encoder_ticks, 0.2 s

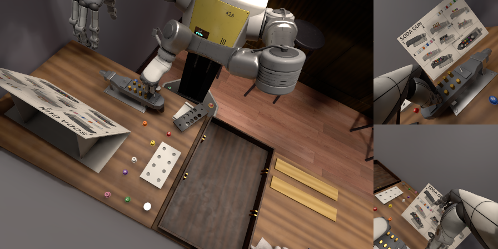R joints 89 80 -42 109 -91 98 -130, 512 -258 375, 0 0 -100, 100 0 0, 104, tips 9 -10 133, 25 112 135, 7 113 135, -11 113 131. L joints 107 24 -94 129 57 -79 120, 461 -143 116, 1 -1 -100, -96 27 -1, 0, tips 17 -43 135, 18 -54 135, 7 -47 76, -11 -44 68. Torso joints 655. Base. Camera 882 40 766, -46 1 -89, -34 92 19
3065,2964,1571,3291,1012,3165,568,104,9,-10,133,25,112,135,7,113,135,-11,113,131,3267,2323,982,3511,2694,1150,3409,0,17,-43,135,18,-54,135,7,-47,76,-11,-44,68,655,0,0,2048

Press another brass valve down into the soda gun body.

3065,2963,1571,3286,1012,3165,565,104,9,-10,133,25,112,135,7,113,135,-11,113,131,3251,2315,965,3507,2677,1153,3413,0,18,-55,132,20,-44,132,6,-47,76,-11,-44,69,653,0,0,2048
